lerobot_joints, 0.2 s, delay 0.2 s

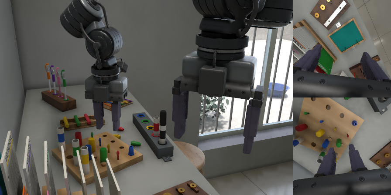R joints 7 49 -44 94 -58 -43 86, 301 -311 127, 0 0 -100, -25 97 0, 33. L joints 15 -9 -29 77 -6 -95 36, 463 -12 239, 0 0 -100, 0 100 0, 94. Torso joints 697. Base. Camera 860 63 442, -85 -40 -34, -43 90 1
{"right_j1.pos": 6.7, "right_j2.pos": 48.8, "right_j3.pos": -44.3, "right_j4.pos": 94.3, "right_j5.pos": -57.8, "right_j6.pos": -43.2, "right_j7.pos": 86.4, "right_grip.pos": 35, "left_j1.pos": 15.3, "left_j2.pos": -9.3, "left_j3.pos": -28.9, "left_j4.pos": 77.3, "left_j5.pos": -5.8, "left_j6.pos": -95.1, "left_j7.pos": 36.1, "left_grip.pos": 100, "t1.pos": 696.7, "forward.pos": 0.0, "left.pos": 0.0, "turn_left.pos": 0.0}

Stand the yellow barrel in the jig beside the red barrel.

{"right_j1.pos": 15.9, "right_j2.pos": 43.1, "right_j3.pos": -44.0, "right_j4.pos": 79.0, "right_j5.pos": -59.6, "right_j6.pos": -39.9, "right_j7.pos": 78.6, "right_grip.pos": 35, "left_j1.pos": 15.3, "left_j2.pos": -9.3, "left_j3.pos": -28.9, "left_j4.pos": 77.3, "left_j5.pos": -5.8, "left_j6.pos": -95.2, "left_j7.pos": 36.0, "left_grip.pos": 100, "t1.pos": 696.8, "forward.pos": 0.2, "left.pos": 0.1, "turn_left.pos": 0.0}
